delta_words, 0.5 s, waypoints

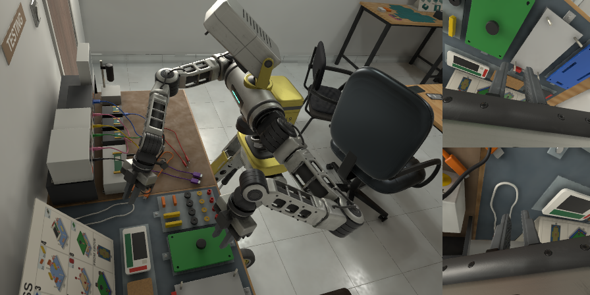R -178 832 583, -29 88 -37, 78 -1 -63, 18. L 110 720 402, -22 97 -14, 54 0 -84, 26. Base. Camera 902, 11 69 72, 99 -15 0

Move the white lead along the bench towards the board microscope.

R right 4 down 55 near 7 tipaway 2 ccw 1 tipright 1 L right 0 B500500500
